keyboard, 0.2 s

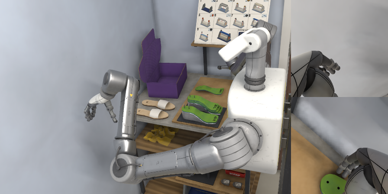R 454 1080 1803, 9 99 -5, 44 0 90, 63, tips 12 11 134, 25 91 136, 6 90 136, -11 91 131. L -296 765 1118, 0 100 0, 92 0 -39, 104, tips 9 10 133, 25 -112 135, 6 -113 135, -11 -113 131. Base. Camera 1119, -8 52 85, 99 14 0

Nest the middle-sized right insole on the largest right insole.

R> f6 x16 thumb 1 7 0 index 0 -7 0 middle 0 -7 0 ring 0 -7 0
